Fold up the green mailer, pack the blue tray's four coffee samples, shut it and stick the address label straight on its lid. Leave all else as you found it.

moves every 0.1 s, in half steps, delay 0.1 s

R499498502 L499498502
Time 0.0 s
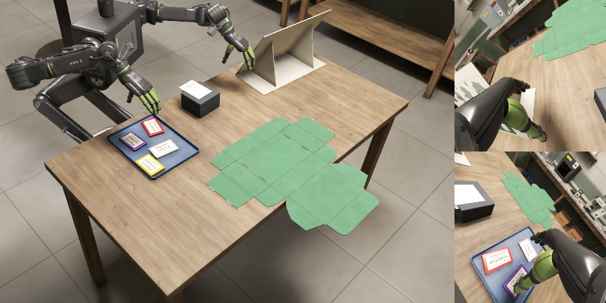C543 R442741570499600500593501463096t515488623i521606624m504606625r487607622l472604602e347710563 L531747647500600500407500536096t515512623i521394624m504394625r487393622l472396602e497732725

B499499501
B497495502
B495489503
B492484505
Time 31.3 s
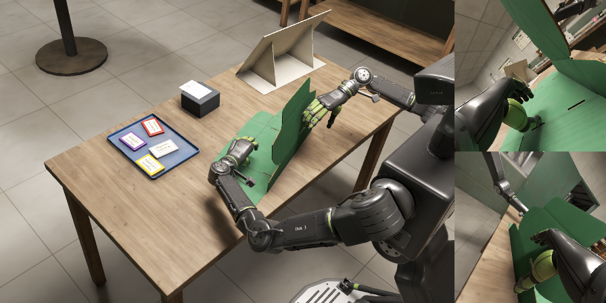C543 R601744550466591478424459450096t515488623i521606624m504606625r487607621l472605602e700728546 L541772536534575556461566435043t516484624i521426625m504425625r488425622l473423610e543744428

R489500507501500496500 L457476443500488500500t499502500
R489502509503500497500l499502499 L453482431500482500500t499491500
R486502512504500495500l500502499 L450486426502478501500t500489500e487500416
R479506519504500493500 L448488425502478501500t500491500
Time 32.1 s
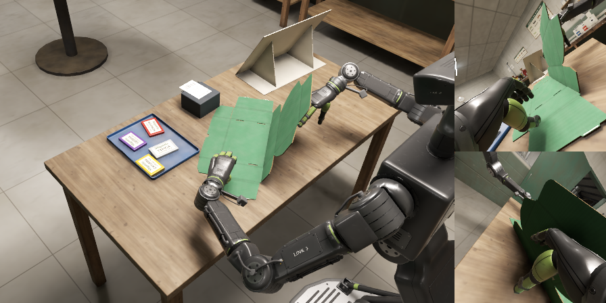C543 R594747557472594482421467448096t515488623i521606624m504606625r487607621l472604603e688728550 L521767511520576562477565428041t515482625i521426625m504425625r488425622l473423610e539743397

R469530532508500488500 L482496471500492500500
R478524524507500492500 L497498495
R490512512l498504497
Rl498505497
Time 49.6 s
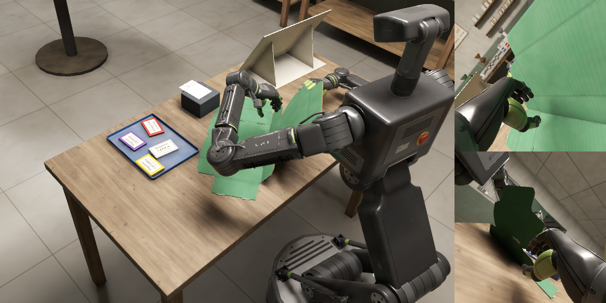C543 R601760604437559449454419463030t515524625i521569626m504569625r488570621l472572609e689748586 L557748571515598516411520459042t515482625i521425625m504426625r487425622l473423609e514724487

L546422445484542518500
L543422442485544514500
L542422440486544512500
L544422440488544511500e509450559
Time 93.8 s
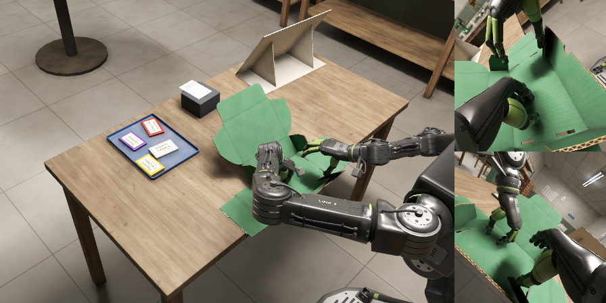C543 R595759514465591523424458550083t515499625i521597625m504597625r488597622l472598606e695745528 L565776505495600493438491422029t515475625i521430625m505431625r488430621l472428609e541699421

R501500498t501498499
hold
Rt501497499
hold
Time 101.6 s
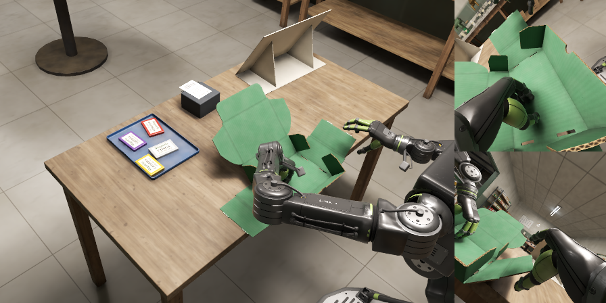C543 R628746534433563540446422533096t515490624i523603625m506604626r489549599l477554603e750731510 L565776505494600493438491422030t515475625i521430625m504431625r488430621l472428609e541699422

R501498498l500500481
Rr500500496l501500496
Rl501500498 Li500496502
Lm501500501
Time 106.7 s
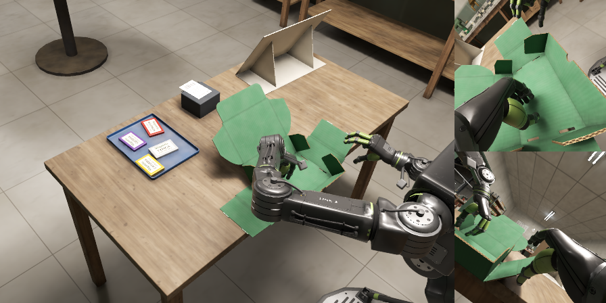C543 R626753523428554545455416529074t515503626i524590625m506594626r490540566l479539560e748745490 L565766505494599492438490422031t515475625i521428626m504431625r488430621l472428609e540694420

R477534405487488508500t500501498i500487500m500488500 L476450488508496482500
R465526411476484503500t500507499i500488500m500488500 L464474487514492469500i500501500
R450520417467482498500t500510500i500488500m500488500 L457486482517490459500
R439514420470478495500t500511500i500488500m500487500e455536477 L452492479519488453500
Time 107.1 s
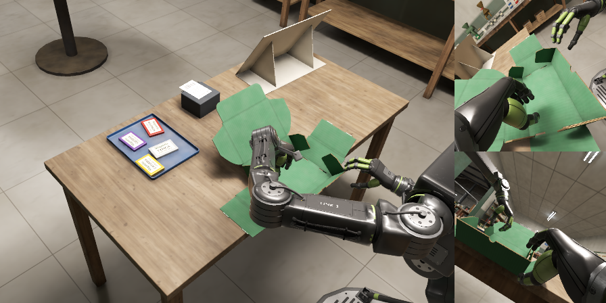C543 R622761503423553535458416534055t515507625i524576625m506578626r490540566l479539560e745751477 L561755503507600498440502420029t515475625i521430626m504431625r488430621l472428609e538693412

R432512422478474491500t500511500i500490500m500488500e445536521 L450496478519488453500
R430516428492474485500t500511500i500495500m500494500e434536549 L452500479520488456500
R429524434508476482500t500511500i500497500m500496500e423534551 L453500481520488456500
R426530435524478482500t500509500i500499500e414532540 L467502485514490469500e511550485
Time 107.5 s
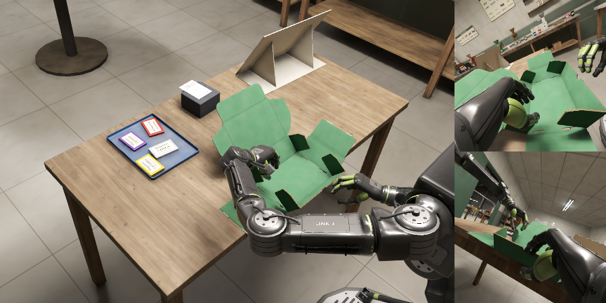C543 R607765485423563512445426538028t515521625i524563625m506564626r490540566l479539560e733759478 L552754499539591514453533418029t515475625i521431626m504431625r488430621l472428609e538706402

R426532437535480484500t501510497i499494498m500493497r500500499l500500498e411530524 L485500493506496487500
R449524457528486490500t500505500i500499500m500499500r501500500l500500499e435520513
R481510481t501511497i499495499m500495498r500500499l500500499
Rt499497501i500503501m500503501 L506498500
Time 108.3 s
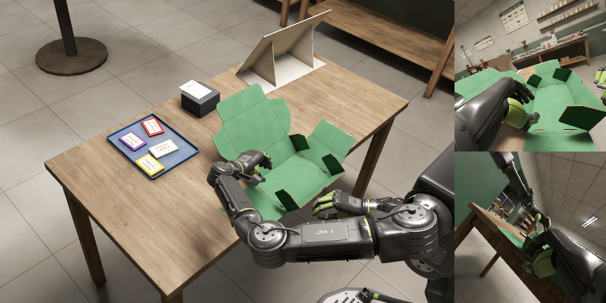C543 R592772473429568516433427515015t515532624i523562625m506562625r490540566l479539560e715765483 L548754497551584521462544419029t515475625i521431626m504431625r488430621l472428609e539712400

Lt533482495i502471499m500483504r499492502l500498500
Lt549462482i503450490m500450500r498477502l497490500
Lt542446466i504443477m501433487r497448492l492473494
Lt512441456i503460477m501441475r496438478l490459483
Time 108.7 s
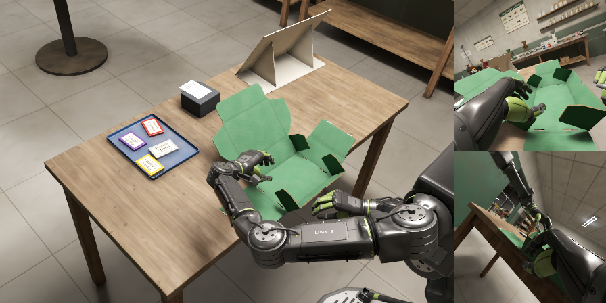C543 R592772473429569516433427515015t515532625i523562625m506562625r490540566l479539560e715765483 L548754497551584521462544418039t549459620i523401624m503409630r487420624l471425610e539712400

Lt490456466m501467478r497457479l493466481
Lt487477481i501491491m500486488r499482486l497481486
Lt493492494i501494494m500494494r500494493l499493493
R502498501 Lt496497499r500495494l498494494
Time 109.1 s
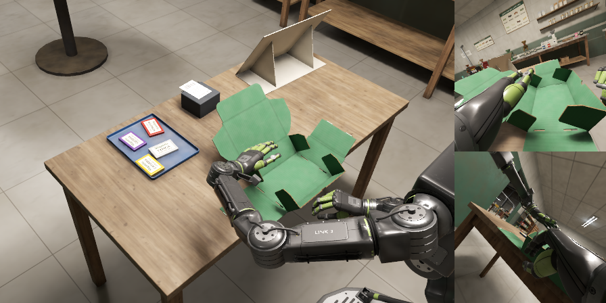C543 R592772473429569516433427515015t515532625i523562625m506562625r490540566l479539560e715765483 L548754497551584521462544419030t562401577i526362602m504350606r483361604l462384593e539712401

R499492504 L501516503t497499501
R497486510499500497500 L498542506e512532516
R497486510 L495558509l500499499e518542524
L493560510t501500500l500499499e519538527
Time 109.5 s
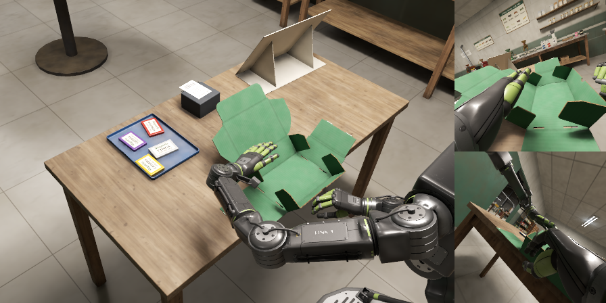C543 R592771474429569515432428515015t515532625i523562625m506562625r490540566l479539560e714765485 L548759498551584521462544419030t556396575i527356597m504347602r483356597l460377585e540715402

L498550506e512524521
L505538497l500499499
R499492502501500498500 L511522491t499500500
R493486508499500496500 L519510485500498500500
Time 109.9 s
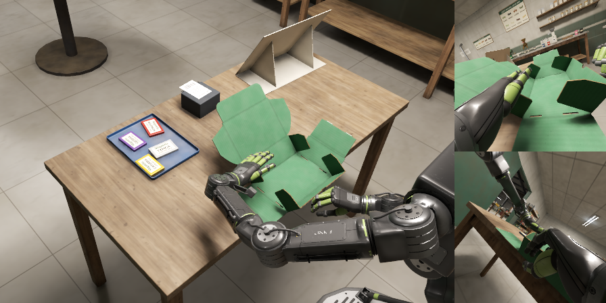C543 R591770474430570515432428515015t515532625i523562625m506562625r490540566l479539560e713765486 L547770499551583521462544419030t557397575i527356597m504347602r483356597l460376584e543721406

R489484515499500496500 L522504484t499499500
R489484515499500496500 L524504482l500501500
R489484515498500493500 L524506482l500501501
R487484515498500493500 L524508482t501500500
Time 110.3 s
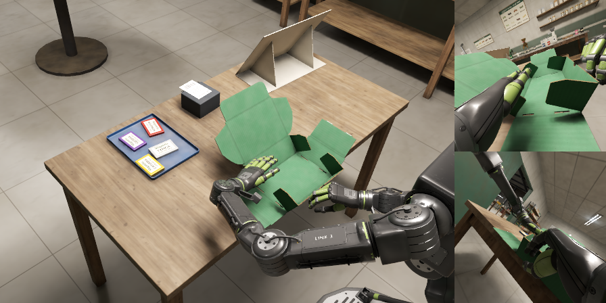C543 R589768476432572515430430515015t515532625i523562625m506562625r490540566l479539560e709765491 L550772496551583522463544418030t557396575i527356597m504347602r483356597l460375583e543723401

R486488517500500494500 L524508482t499500500l500502502
R486490517500500494500 L525510481t499500500l500503504
R490492512499500496500m501500500 L524512482t499500500l500503504
R496496505 L524516482t499499500l500503504
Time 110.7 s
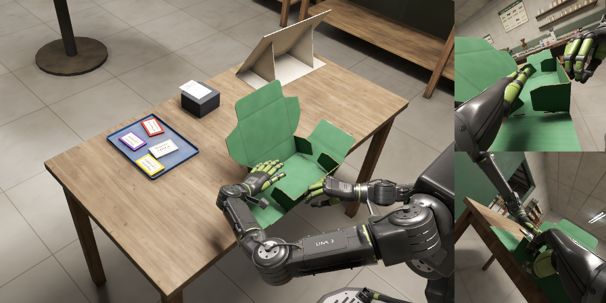C543 R586766480436575514427434516015t515532625i523562625m506562625r490540566l479539560e704764497 L555773492550584522462544419030t557397574i527356597m504347602r483356597l461376583e543723395

L522518482t498499500l499503503e500500485
Rm500501501 L520520483t499500500
L514520490501500503500l497504503
L504520499508500509500t501500500
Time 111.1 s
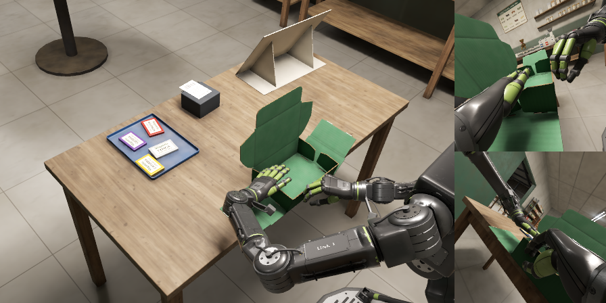C543 R585765481437576514426435516015t515532625i523562625m507561625r490540566l479539560e703764497 L560776488550584523462545419029t554396574i527356597m504347602r483356597l462377584e543724391

L496518505511500512500
Rm499501500 L496518505513500512500l498501501
Rm499500500 L502516507510500509500l498500501
L508514507505500506500t501501501
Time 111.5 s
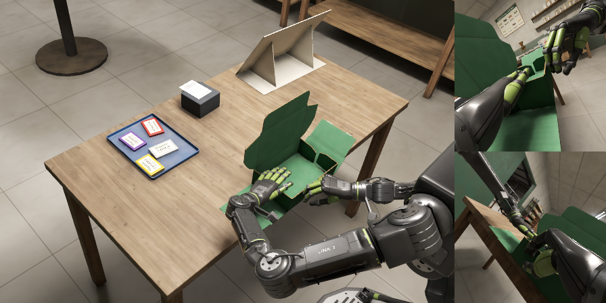C543 R585765481437576514426435516016t515532625i523562625m507562626r490540566l479539560e703764497 L560778489543585530458548423029t555396574i527356597m504347602r483356597l460379586e545726389

L512516508501500503500l499501502
L514516509501500503500
L513516504t503502502l500502502
hold
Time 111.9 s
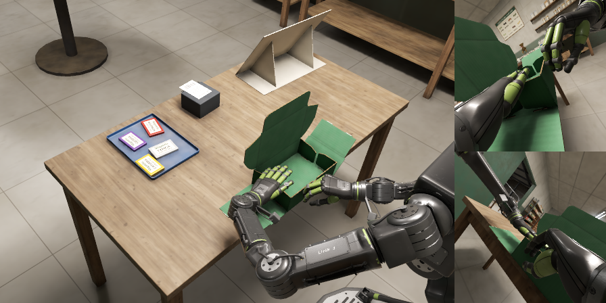C543 R585765481437576514426435516016t515532625i523562625m506562626r490540566l479539560e703764497 L561779491540585534457550425028t553395573i527356597m504347602r483356597l459377586e545727390

L505516497l500501501
Lt503502502
Ll501501501
R502498501t500498500i500502500m500502500 Ll501501501
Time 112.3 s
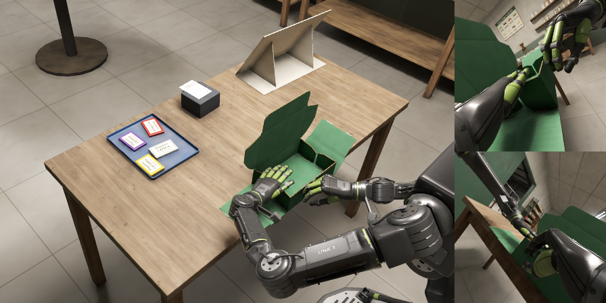C543 R585765481437576514426435516016t515532625i523562625m506562626r490540566l479539560e703764497 L561779492540585534457550425028t554395574i527356597m504347602r483356597l459378586e545727390

R521498494t500486500i500514500m500514500 Lt501502502
R546498487 L506514495t504503502
R551490504508492488500e528478544
R542480532518480470500 Lt506503501
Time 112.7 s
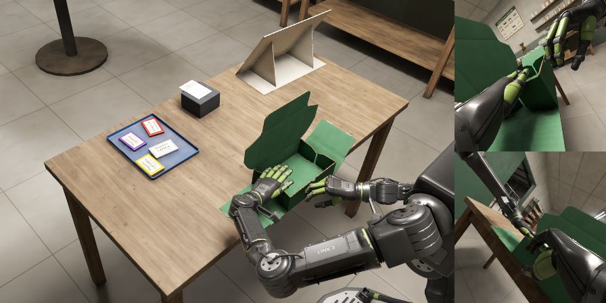C543 R590765479437576514426435516037t515521625i523573626m506573626r490540566l479539560e707764496 L561779492540585534457550425028t552395575i527356597m504347602r483356597l461378586e545727390

R530472560521472459500
R522470570521466454500 Lt505503501
R525468575518462457500
R534466578510460461500
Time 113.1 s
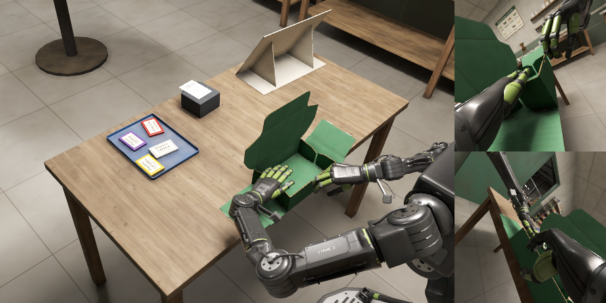C543 R598761489456588516410457492043t515518625i523576625m506576626r490540566l479539560e703749522 L561779492540585534457550425029t555396574i527356597m504347602r483356597l460378585e545727390

R543468576502460467500 Lt506503501l499500501
R550472574496460474500 Lt507503501
R556476574491464481500 Ll499501501
R566480575487468489500 Lt504502501
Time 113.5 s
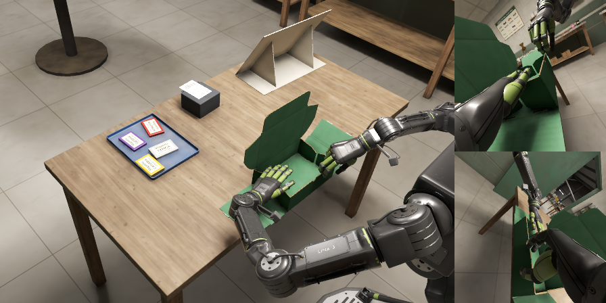C543 R607756505475596509409480463043t515518625i523576625m506576626r490540566l479539560e709722541 L561779492540585534457550425030t558397574i527356597m504347602r483356597l460376584e545727390

R577486576482470497500 Lt500501502l500504505
R584492579480476502500 Ll500505505
R587494576479482506500 Lt498500501l500502501
R587498571481488509500 Lt499500501l500502502
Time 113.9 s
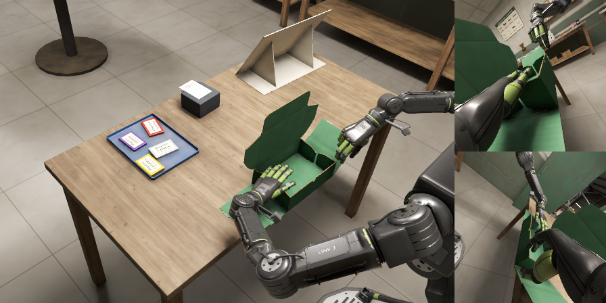C543 R624753520479597493418479447043t515518625i523576625m506576626r490540566l479539560e726709541 L561779492539585535456550426031t559398575i527356597m504347602r483356597l460378586e545727390

R587498571482494509500 Ll500499499
R584500574484504510500
R574504578486510510500
R550516583487514515500 Lt502502501
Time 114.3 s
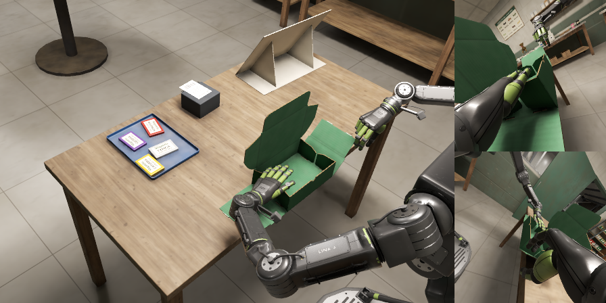C543 R642752536472594479423465447043t515518625i523576625m506576626r490540566l479539560e739703534 L561779492540585534457550425029t556396574i527356597m504347602r483356597l460377585e545727390

R521528586488518519500 Ll500501500
R482538578488518524500 Lt502502501
R451542564490516526500 Lt502501501l500501501
R436534537493504521500
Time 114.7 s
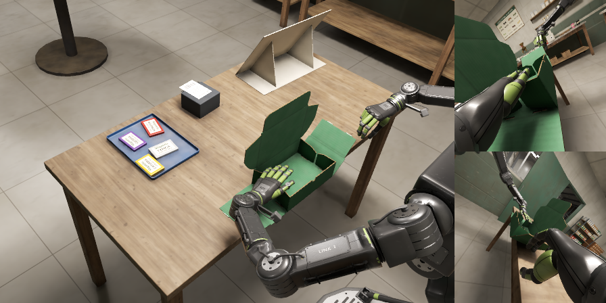C543 R646757554455586475424449461043t515518625i523576625m506576626r490540566l479539560e738707534 L561779492540585534457550425029t554396574i527356597m504347602r483356597l460378585e545727390

R436522509496492511500e435572507 Ll500501502
R441508480e454556500 Lt503502502
R451504464500498500500e481532494
R472498475 Lt503502502l500501501
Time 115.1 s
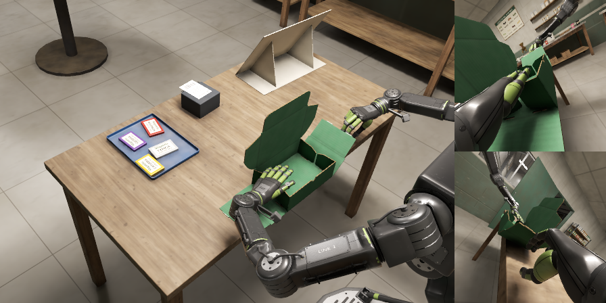C543 R633762558447580471430439462043t515518625i523576625m506576626r490540566l479539560e726722536 L561779492540585534457550425029t556396574i527356597m504347602r483356597l460377585e545727390

Lt501502502
hold
R501498498 Lt500501501l500501502
R495494494499500504500 Lt500501501
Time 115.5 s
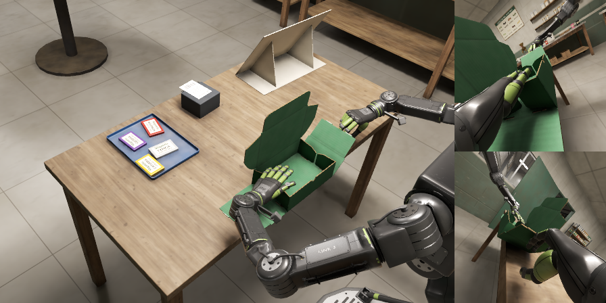C543 R629762555447580471430440462043t515518625i523576625m506576626r490540566l479539560e726723535 L561779492540585534457550425031t558397575i527356597m504347602r483356597l460377585e545727390

R483480486494496511500 Lt501501501l500501501
R470466476490492520500e480534490 Lt500501501l500501501
R463462470487492521500e472548483 Lt501501501l500501502
R461466465488492519500e471544485
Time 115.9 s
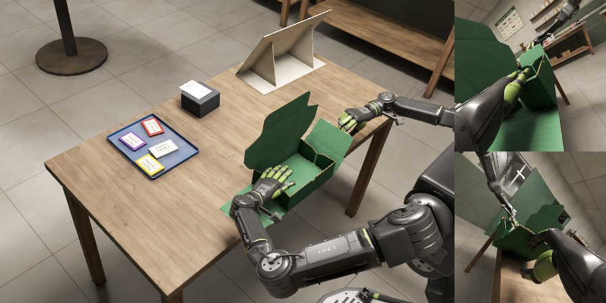C543 R625757551441572465438431463043t515518625i523576625m506576626r490540566l479539560e723727534 L561779492540585534457550425030t557397574i527356597m504347602r483356597l460377585e545728390

R457470463491492516500 Lt500501501
R456476461492492512500
R454478460493492510500m501500499e464532489 Ll500503504
R452486458496492507500 Lt503502500
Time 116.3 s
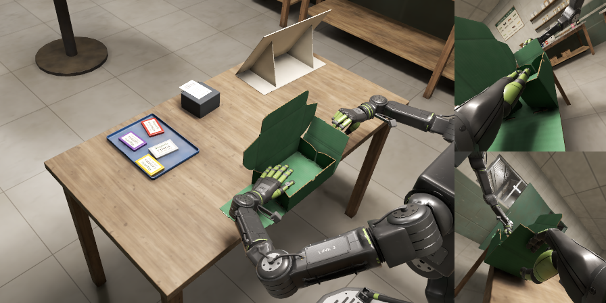C543 R616751544436563456448422465042t515518625i523576625m506573625r490540566l479539560e717734532 L561779492539585535456550425030t555396575i527356597m504347602r483356597l460375583e545727390

R451494457500492500500m501504500 Lt504502500l501504504
R452498460506494494500
R456504465513494485500m500506502 Lt499500501
R459514470517494478500m500507502
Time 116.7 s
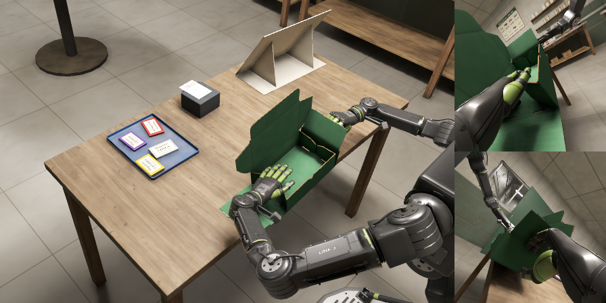C543 R608750537437562454450422463042t515517625i523576625m506572624r490540566l479539560e710738531 L561778492539585535457551426031t558397573i527356597m504347602r483356597l460377585e545727390

R460522473522492471500 Ll500502502
R459532470527490467500i501505501m501507501 Lt497500503l500502502
R462538469533488460500i501505501e454460532
R467538471534490458500m502508501 Ll500501501
